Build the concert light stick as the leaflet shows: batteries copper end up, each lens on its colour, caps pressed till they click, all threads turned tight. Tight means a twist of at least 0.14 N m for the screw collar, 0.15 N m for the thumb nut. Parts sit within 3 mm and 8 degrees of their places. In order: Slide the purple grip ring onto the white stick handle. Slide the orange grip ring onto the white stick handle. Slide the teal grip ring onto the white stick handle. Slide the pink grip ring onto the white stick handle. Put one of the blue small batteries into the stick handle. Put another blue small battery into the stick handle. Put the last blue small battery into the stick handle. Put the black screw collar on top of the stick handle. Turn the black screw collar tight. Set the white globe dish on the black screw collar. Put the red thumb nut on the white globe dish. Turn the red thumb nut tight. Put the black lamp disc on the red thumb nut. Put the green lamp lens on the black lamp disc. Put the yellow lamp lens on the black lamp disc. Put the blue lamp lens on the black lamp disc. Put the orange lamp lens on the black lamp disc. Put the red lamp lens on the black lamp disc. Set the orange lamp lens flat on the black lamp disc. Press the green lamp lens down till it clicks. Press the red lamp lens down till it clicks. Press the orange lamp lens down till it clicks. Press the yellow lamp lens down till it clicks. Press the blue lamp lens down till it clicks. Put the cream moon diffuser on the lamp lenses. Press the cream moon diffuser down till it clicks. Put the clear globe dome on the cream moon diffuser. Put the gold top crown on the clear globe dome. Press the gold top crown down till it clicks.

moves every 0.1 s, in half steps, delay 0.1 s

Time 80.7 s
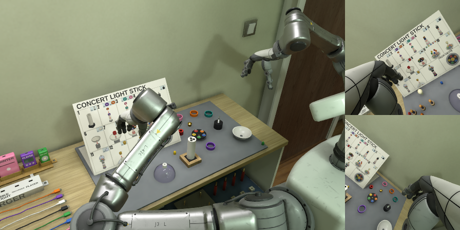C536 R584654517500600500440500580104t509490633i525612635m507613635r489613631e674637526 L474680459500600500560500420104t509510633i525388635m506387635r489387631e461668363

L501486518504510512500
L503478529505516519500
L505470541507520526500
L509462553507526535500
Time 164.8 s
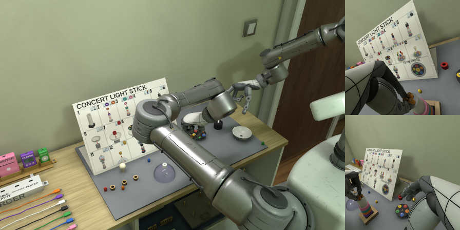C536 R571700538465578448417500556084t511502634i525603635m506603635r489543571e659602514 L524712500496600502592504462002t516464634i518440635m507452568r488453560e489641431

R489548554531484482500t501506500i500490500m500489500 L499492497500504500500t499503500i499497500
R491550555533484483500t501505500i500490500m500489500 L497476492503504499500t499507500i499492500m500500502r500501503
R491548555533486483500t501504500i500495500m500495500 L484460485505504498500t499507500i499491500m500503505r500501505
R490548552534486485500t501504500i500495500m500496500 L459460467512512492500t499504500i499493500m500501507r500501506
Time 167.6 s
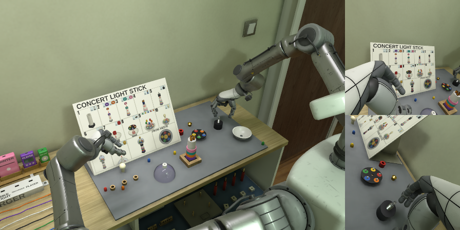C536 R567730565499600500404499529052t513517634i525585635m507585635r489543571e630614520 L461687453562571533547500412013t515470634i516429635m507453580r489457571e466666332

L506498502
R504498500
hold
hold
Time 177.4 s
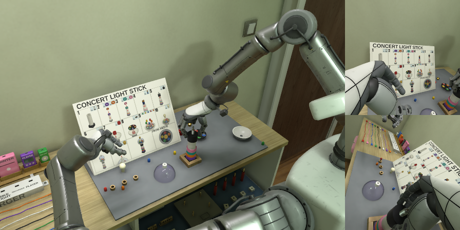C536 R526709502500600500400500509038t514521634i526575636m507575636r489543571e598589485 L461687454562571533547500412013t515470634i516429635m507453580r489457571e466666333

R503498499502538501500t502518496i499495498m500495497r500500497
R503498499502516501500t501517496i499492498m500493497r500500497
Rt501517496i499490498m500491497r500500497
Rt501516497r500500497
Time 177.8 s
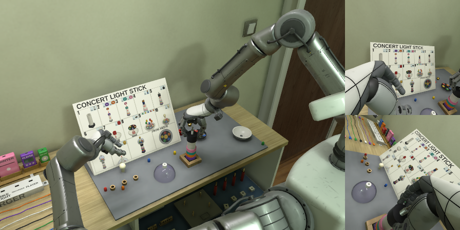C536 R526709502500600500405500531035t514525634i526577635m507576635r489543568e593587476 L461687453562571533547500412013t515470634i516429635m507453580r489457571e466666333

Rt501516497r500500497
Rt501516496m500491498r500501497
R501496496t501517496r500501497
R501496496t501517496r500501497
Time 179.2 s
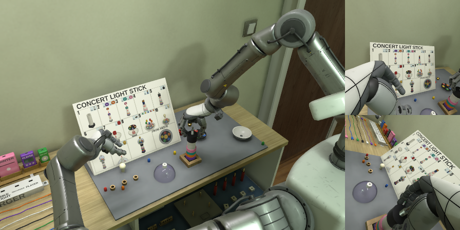C536 R525709501500600500404500529039t514522634i526577635m507577636r489545561e593586476 L461687454562571533547500412013t515470634i516429635m507453580r489457571e466666333

R504498500500488500500t499496500i500504500m500505500
R504498500500468500500t499494501i500506500m500508500r500499504
R504498501500462500500t499496501r500499506
R504498501499478502500t500499500m500502500r500499506
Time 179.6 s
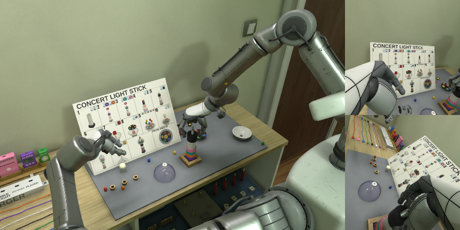C536 R525708501500600501401500513049t513518634i526582636m507583636r489544564e596587480 L461687454562571533547500412013t515470634i516429635m507453580r489457571e466666333

Ri499501500r500500505
Rr500500504
R503498499
hold
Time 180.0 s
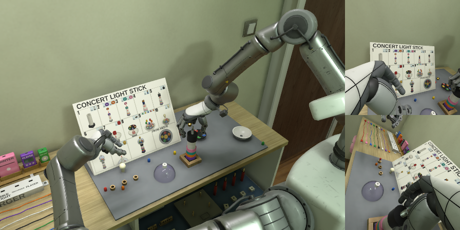C536 R525708501500600500400500507050t513518634i525584635m507584636r489544570e598588484 L461687454562571533547500412013t515470634i516429635m507453580r489457571e466666333

R504500501
R506500502
R504500501
hold
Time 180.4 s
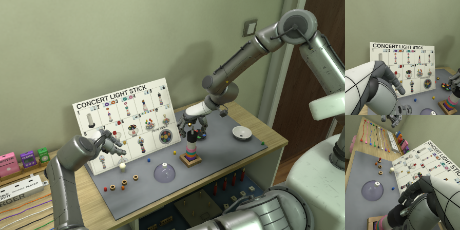C536 R526709502500600500400500508050t513518634i525584635m507584636r489544571e598588484 L461687454562571533547500412013t515470634i516429635m507453580r489457571e466666333

hold
hold
R504498500500498500500
hold
R502498501500498500500
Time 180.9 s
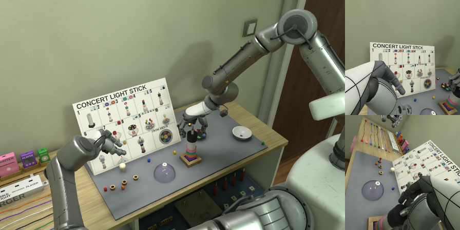C536 R526709502500600500400500507050t513518634i525584635m507584636r489544571e598589485 L461687454562571533547500412013t515470634i516429635m507453580r489457571e466666333

R502498501500496500500
R503498499500496500500
hold
R504498500500498500500
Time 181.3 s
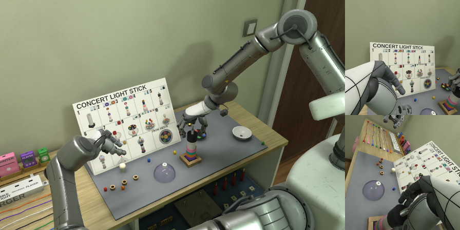C536 R525709502500600500400500505050t513518634i525584635m507584636r489544571e598589485 L461687454562571533547500412013t515470634i516429635m507453580r489457571e466666333

hold
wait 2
Rt501503500i500496500m500496500
R502498501t501505500i500495500m500494500
Ri500495500m500494500
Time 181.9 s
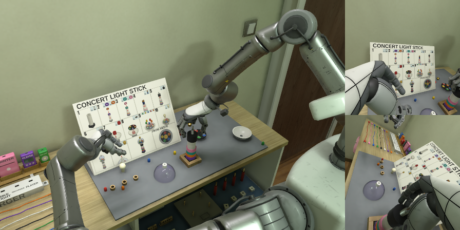C536 R526709502500600500400500504048t513518634i525583635m507583636r489544571e598589485 L461687454562571533547500412013t515470634i516429635m507453580r489457571e466666333

Rt501504500i500495500m500494500
Rt501504500i500495500m500494500
Rt500499500i500495500m500499500
Rt500503500i500499500m500498499
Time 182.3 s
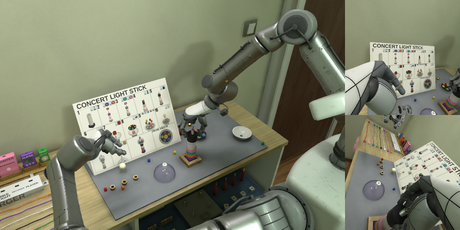C536 R526709502500600500400500504038t514522634i525576636m507576636r489544571e598589485 L461687454562571533547500412013t515470634i516429635m507453580r489457571e466666333

Rt501511498i500497499m500495498r500500498
Rt502518496i499494498m499492497r500500497
Rt501518496i499492498m499491497r500500497
Rt501518496i499491498m500490497r500500497
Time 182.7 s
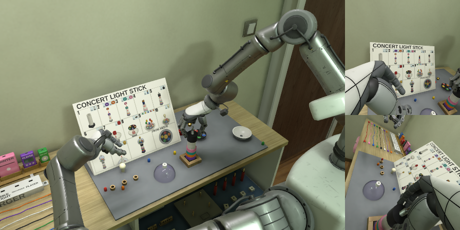C536 R526709502500600500400500504036t514523634i526576635m507576636r489544569e598589485 L461687454562571533547500412013t515470634i516429635m507453580r489457571e466666333

Rt501517496m500490497r500500497
Rt501517496r500500497
Rt501517496r500501497
R503498499500516500500t501517496r500501497
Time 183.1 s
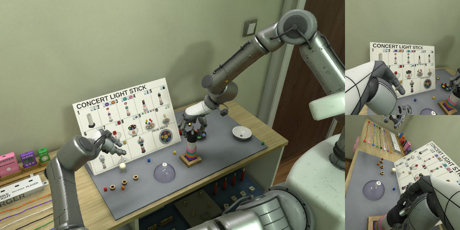C536 R526709502500600500400500504035t514524634i526575635m507575635r489544565e598589485 L461687454562571533547500412013t515470634i516429635m507453580r489457571e466666333

R503498499500544500500t501517496r500501497
R503498499500548500500t501517496
R503498499502528501500t501517496r500501498
Rt501518496
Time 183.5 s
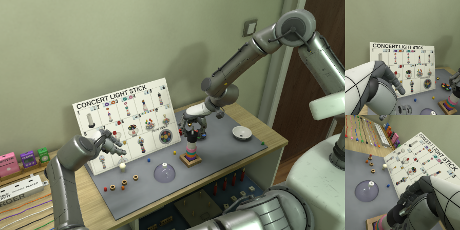C536 R526709502500600500404500527035t514523634i526575635m507575635r489545562e594587477 L461687454562571533547500412013t515470634i516429635m507453580r489457571e466666333

R504498501500500500500t501518496r500501499
Rt501518496
Rt501518496
Rt501513498i499493499m500493498
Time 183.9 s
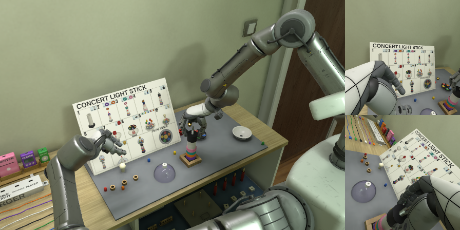C536 R526709502500600500405500531035t514524634i526575635m507575635r489546560e593587476 L461687454562571533547500412013t515470634i516429635m507453580r489457571e466666333

R503498499500498500500t500504499i500498499m500498499
Rt500499500i500501500m500501500
R503500499500496500500
R503498499i500501500m500501500
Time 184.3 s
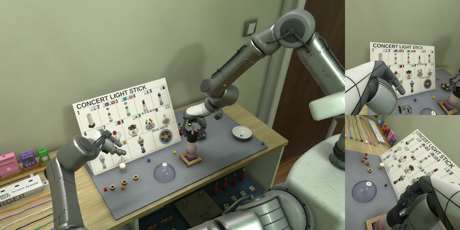C536 R525709502500600500404500530038t514522634i526576635m507576635r489546560e593587476 L461687454562571533547500412013t515470634i516429635m507453580r489457571e466666333

R503498499499496502500t500499500i500501500m500501500
R503498499499494502500t500497500i500503500m500503500
R504500500500478500500t499494500i500506500m500507500r500499503
R504500500500462500500t499496500m500506500r500499506
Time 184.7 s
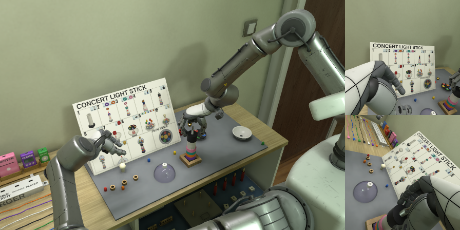C536 R525709502500600500403500526041t514520634i526578635m507578636r489546560e594587478 L461687454562571533547500412013t515470634i516429635m507453580r489457571e466666333

R504498501500472500500t500499500r500499506
Rr500499506
R503498499500498500500i500501500r500499505
Rr500499504
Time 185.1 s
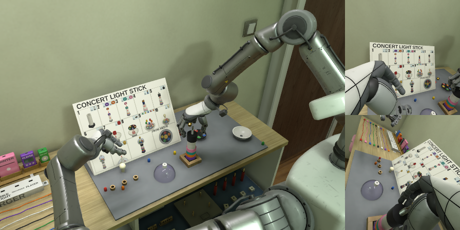C536 R526709502500600500400500508050t513517634i526583635m507584636r489545567e597588484 L461687454562571533547500412013t515470634i516429635m507453580r489457571e466666333

hold
hold
R503498499499498502500
R503498499499496502500
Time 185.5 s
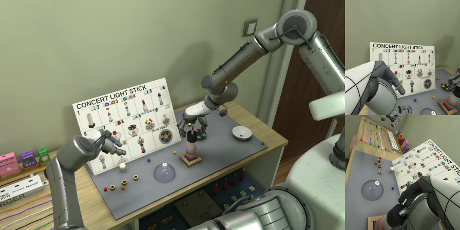C536 R525709502500600500400500508050t513517634i526584635m507584636r489544571e597589484 L461687454562571533547500412013t515470634i516429635m507453580r489457571e466666333

R504498500500496500500
hold
R503498499500498500500
hold
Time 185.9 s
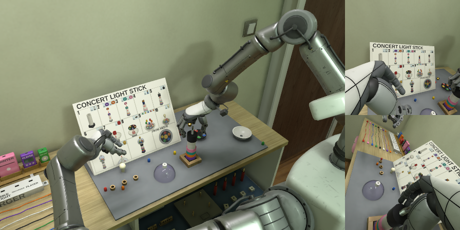C536 R526709502500600500400500505050t513517634i526584635m507584636r489544571e598589485 L461687454562571533547500412013t515470634i516429635m507453580r489457571e466666333

R503498499500498500500
hold
hold
hold
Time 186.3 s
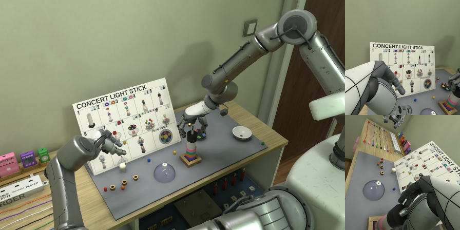C536 R525709502500600500400500504050t513517634i526584635m507584636r489544571e598589485 L461687454562571533547500412013t515470634i516429635m507453580r489457571e466666333

hold
hold
R503498499
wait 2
Rt501503500i500497500m500496500
Rt501505500i500495500m500495500
Ri500495500m500495500
Rt501504500i500495500m500495500
Rt501504500i500495500m500495500
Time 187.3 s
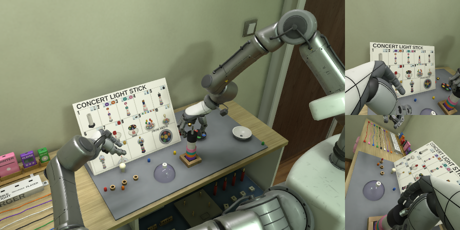C536 R525709502500600500400500504041t514521634i526579635m507579636r489544571e598589485 L461687454562571533547500412013t515470634i516429635m507453580r489457571e466666333

Rt500499500i500495500m500494500
Rt500502500i500499500m500498499
Rt501510498i499497499m500497498r500500498
Rt502518497i499495499m500495498r500500497
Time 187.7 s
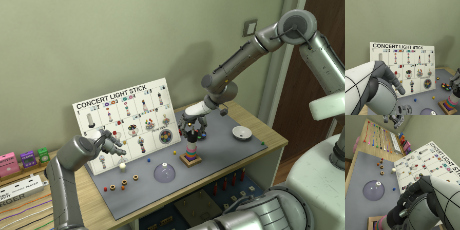C536 R525709502500600500400500504038t514521634i526575636m507575636r489544571e598589485 L461687454562571533547500412013t515470634i516429635m507453580r489457571e466666333

Rt501518496i499493498m500492497r500500497
R503498499t501517496i499491498m500490497r500500497
Rt501517496r500500497
Rt501517496r500500497
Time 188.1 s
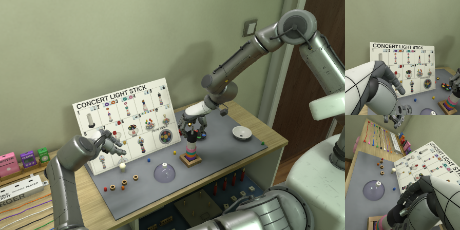C536 R525709502500600500400500504035t514524634i526576635m507576635r489544567e598589485 L461687454562571533547500412013t515470634i516429635m507453580r489457571e466666333

Rt501517496r500500497
R503498499500516500500t501517496r500501497
R503498499500544500500t501517496r500501497
R503498499502548501500t501517496
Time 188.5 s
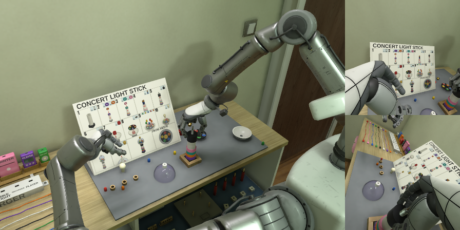C536 R525709502500600500400500508035t514524634i526575635m507576635r489544563e597588483 L461687454562571533547500412013t515470634i516429635m507453580r489457571e466666333

R503498499502526501500t501517496r500501498
Rt501517496
Rt501517496r499502499
Rt501517496
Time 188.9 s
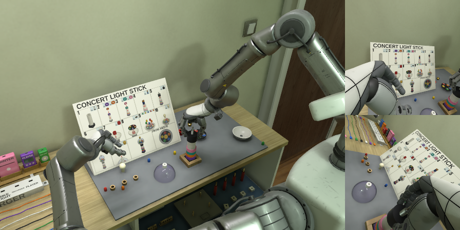C536 R525709502500600500405500530035t514524634i526575635m507576635r489546561e593587476 L461687453562571533547500412013t515470634i516429635m507453580r489457571e466666333

Rt501517496
Rt501514497i499493499m499493498
Rt500505499i500497499m500497499
R503498499499498502500t500499500i500501500m501500500
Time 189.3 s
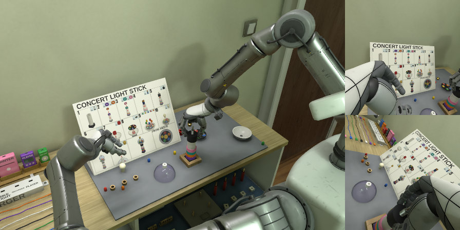C536 R525709502500600500405500530035t514524634i526575635m507576635r488547560e593587476 L461687454562571533547500412013t515470634i516429635m507453580r489457571e466666333

Rm500501500
R503498499500496500500i500501500m500501500
Rt500499500i500501500m500501500
R503498499500494500500t500498500i500503500m500503500
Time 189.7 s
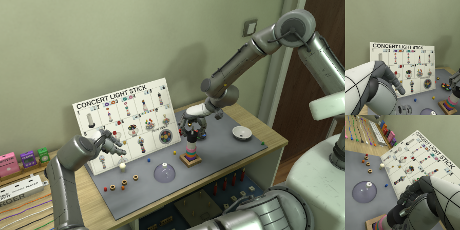C536 R525709502500600500404500528039t514522634i526577635m507577635r488547560e594587477 L461687454562571533547500412013t515470634i516429635m507453580r489457571e466666333

R503498499500480500500t499494500i500506500m500507500r500498503
R504500500500464500500t499496500r501497506
R506500502500470500500t500498500i499503500m500503500r501497507
Ri499501500r500499506
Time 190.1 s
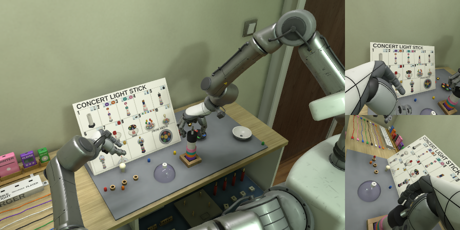C536 R525709501500600500401500514049t513518634i526582635m507583636r489545563e596588482 L461687454562571533547500412013t515470634i516429635m507453580r489457571e466666333

Rr500500505
Rr500500503
hold
Rr500500501
